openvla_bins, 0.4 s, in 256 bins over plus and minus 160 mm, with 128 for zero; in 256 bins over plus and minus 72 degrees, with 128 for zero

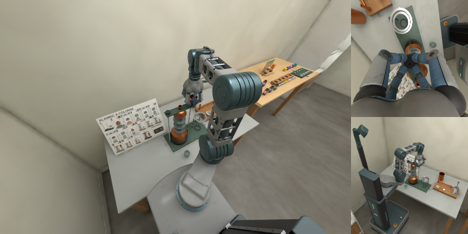R 97 -95 722, 0 66 75, -59 61 -54, 23, tips 0 -21 156, 21 0 156, 0 20 156, -20 0 156. Base. Camera 837, 0 -67 -75

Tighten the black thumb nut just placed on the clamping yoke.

128 128 128 128 135 136 10 128 140 119 111 128 112 128 111 111 145 128 112 128 128 128
